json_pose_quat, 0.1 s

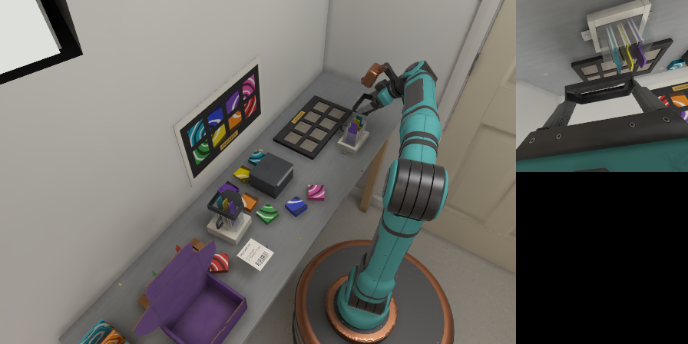R -172 -525 152, 41 -54 -74, 81 58 3, 96. Base. Camera 519 373 1073, -18 -62 -77, -94 34 -5
{"arm": {"position": [-0.172, -0.525, 0.152], "rotation": [0.328, 0.432, 0.826, -0.153], "gripper": 0.096}, "base": [0.000, 0.000, 0.000]}

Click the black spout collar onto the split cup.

{"arm": {"position": [-0.127, -0.499, 0.154], "rotation": [0.321, 0.444, 0.824, -0.145], "gripper": 0.087}}
